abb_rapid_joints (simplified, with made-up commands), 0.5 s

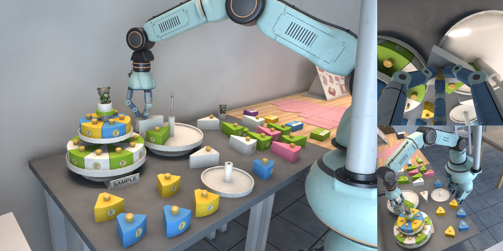R joints -25 51 56 -4 66 156, 577 279 143, -1 -1 -100, -63 -78 1, 11, tips 0 -13 146, 12 7 145, -12 7 146. Torso joints 273. Base. Camera -232 819 455, 68 -65 -34, -67 -74 5
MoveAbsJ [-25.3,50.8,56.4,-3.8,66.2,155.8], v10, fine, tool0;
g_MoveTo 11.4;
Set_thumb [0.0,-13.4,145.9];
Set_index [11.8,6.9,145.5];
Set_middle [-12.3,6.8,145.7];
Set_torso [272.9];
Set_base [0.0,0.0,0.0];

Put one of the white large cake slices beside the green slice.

MoveAbsJ [-24.6,50.9,59.7,-3.8,62.5,155.0], v50, fine, tool0;
g_MoveTo 0.0;
Set_thumb [0.0,-5.4,141.9];
Set_index [1.2,0.5,139.4];
Set_middle [-0.4,-0.1,138.7];
Set_base [0.0,0.2,0.0];
